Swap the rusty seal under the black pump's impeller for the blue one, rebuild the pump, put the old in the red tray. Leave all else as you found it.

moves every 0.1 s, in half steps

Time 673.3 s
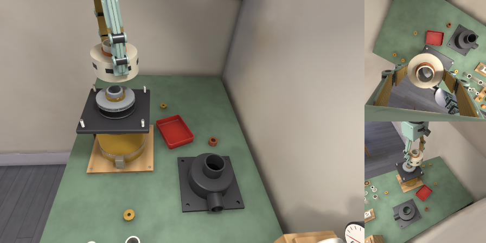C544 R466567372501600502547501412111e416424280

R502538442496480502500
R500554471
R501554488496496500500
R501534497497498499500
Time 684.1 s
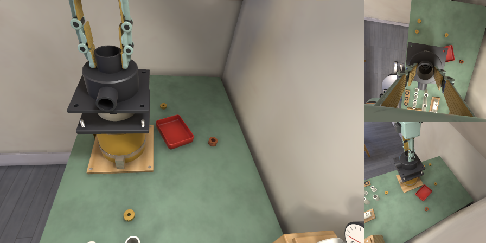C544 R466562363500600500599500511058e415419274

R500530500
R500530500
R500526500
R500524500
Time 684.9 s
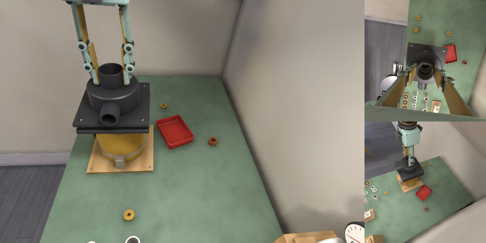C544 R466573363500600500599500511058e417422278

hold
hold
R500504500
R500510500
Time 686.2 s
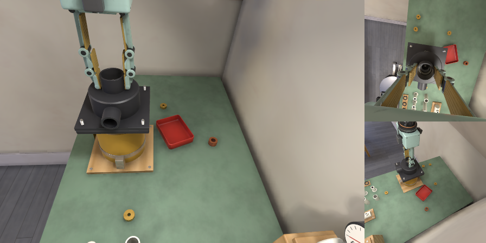C544 R466576363500600500599500511061e418424279

hold
hold
hold
hold
R500474500
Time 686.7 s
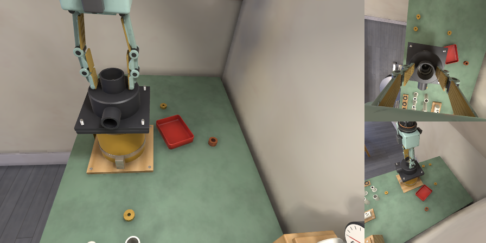C544 R466577363500600500599500511078e418424279

R501446502
R502426504
R507428510500500500466
R514446527
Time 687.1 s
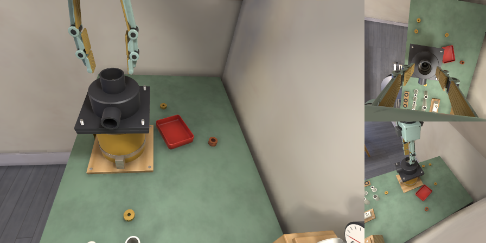C544 R466564364500600501599500511078e416420275

R527468549
R540506579
R551536598
R556558604
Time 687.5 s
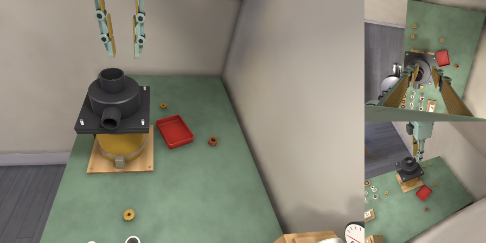C544 R474562378499600499599501511044e421430285

R555568602502496499500
R554574601504478498500
R551578598504460498500
R547584591505448498500
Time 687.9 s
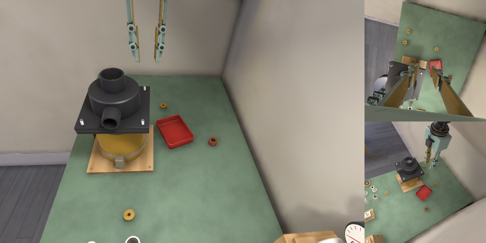C544 R485576398498600498597502525044e431455302

R544588583505446498500
R537600571505444498500
R532616562505442498500
R524628548505442498500
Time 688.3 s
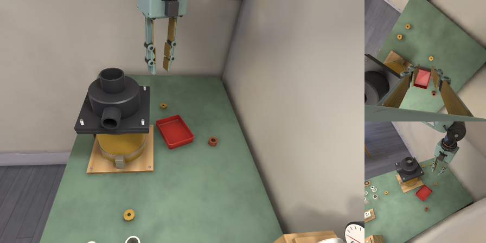C544 R493595413498600498580503560044e437482315

R521632537505442498500
R514632527505442498500
R510630517505444498500
R504608509505454498500
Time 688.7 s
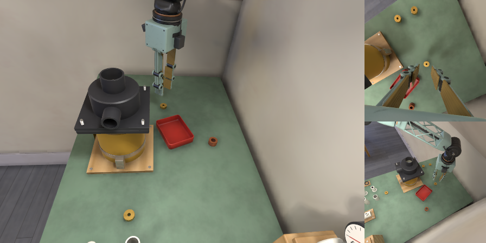C544 R496621419499600498549502587044e441504321

R502582504504466498500
R501548502504480498500
R501524502504490498500
hold
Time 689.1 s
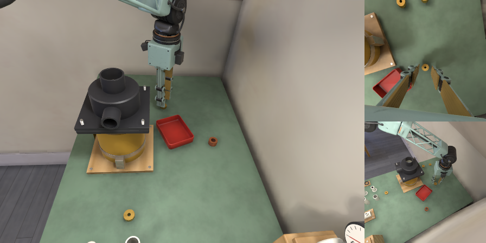C544 R496633419500600500533501594044e441510322

hold
hold
hold
R501516502
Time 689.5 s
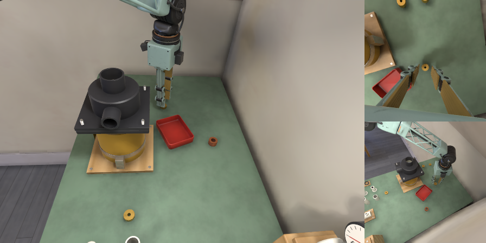C544 R496633419500600500533500594044e441508322

R501530502
R500536500
R500526500
R500514500
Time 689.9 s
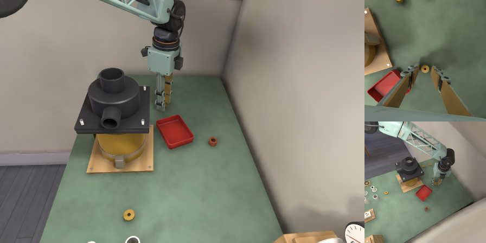C544 R496638419500600500533500594044e442513323

hold
hold
hold
R500502500500500500460
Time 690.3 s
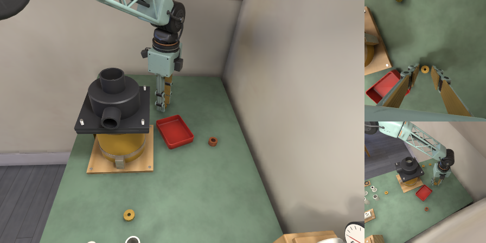C544 R496639419500600500533500594044e442513323

R500500500500500500460
R500500500500500500460
R500500500500500500465
hold
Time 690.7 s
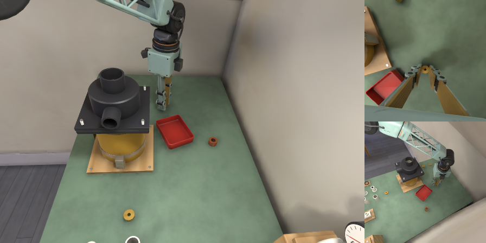C544 R496639419500600500533500594026e442513323

hold
hold
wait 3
R500474500500494500500
R500444500498484501500
